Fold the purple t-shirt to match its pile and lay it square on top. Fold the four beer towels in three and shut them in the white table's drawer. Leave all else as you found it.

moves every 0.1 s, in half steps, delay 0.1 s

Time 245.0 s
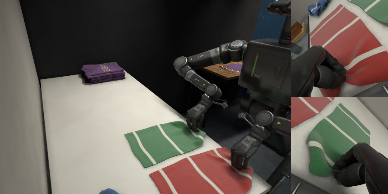C526 R569654468498600499411498454000t513537624i523553626m501551626r487547622l472549609e560592552 L600654407498600499589502546000t514463625i522450626m502450626r487453622l472451609e662588353

hold
R501502502500500500500
hold
hold
R504500505502500499500 L504498502502500499500
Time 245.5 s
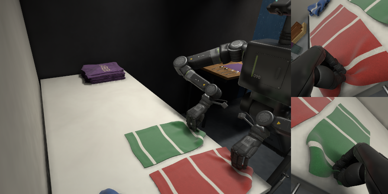C526 R569653468498600499411498454000t513537624i523553626m501551626r487547622l472549609e560591552 L600654407498600498589502546000t514463625i522450626m502450626r487453622l472451609e661588353

R508500506502500496500 L508496506503500497500
R514498509502502493500 L514494509503500495500
R520498511503502492500 L518494511505500493500
R525496513505500490500 L522494513506500492500
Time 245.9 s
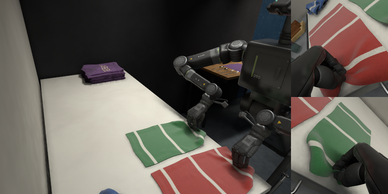C526 R571653470501600500411501454000t513537624i523553626m501551626r487547622l472549609e560591552 L602653409501600500589499546000t514463625i522450626m502450626r487453622l472451609e662588352

R527496513506500489500 L526494515506500489500
R529496515508500488500 L527494516505500488500
R527498513505500488500 L526496515505500488500
R523498512504500489500 L522496513506500489500t506462481m503512494
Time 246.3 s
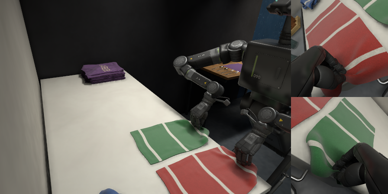C526 R577653473509599505412510454000t513537624i523553626m501551626r487547622l472549609e560591553 L607652412508600505588490546000t514463625i522450626m502450626r487453622l472451609e662588352

R519498510505500490500 L519496510505500490500
R517498507505500493500 L515498508503500492500
R512498505503500495500 L511500506e494494500
hold
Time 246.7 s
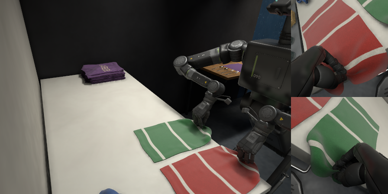C526 R581652475515599508412517455000t513537624i523552626m501551626r487547622l472549609e560591553 L611652414515599508588483545000t516463625i523450626m509449627r487453622l472451609e662588352

hold
hold
L502498499
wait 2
R499500498
hold
